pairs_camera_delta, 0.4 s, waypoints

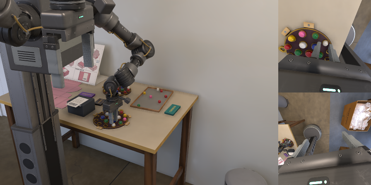R -129 -44 541, 0 91 42, -30 40 -87, 110. L -136 148 1435, 0 91 42, -55 35 -76, 26. Base. Camera 779, 0 -91 -42

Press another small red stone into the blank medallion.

R: position x=+0 y=+0 z=+0 | L: position x=+95 y=-58 z=+95 rotation rx=+0.2 ry=-0.1 rz=+0.0 | base forward=+0 left=+0 turn_left=+0.0
